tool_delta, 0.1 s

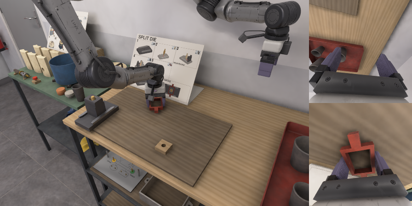R -30 603 860, 0 100 -1, -100 0 -2, 65. L 381 349 685, 0 100 0, 57 0 82, 94. Base. Camera 633, -4 57 82, 100 6 0

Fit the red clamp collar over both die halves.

R504521471501500492489 L500500500 B500500500
